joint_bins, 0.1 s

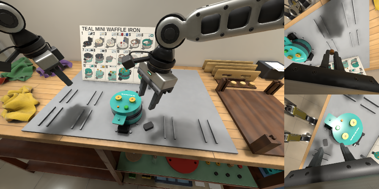R joints 121 23 -112 106 119 -62 130, 391 -9 144, 0 23 -97, 84 53 13, 54. L joints 107 65 -95 103 100 -84 -4, 463 287 164, 19 -16 -97, 68 74 1, 14. Torso joints 396. Base. Head 1 42. Camera 124 2 406, 74 1 -67, 2 -100 0

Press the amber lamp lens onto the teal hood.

127 128 128 134 119 130 108 125 132 121 124 136 133 132 129 0 128 128 128 128 128 128
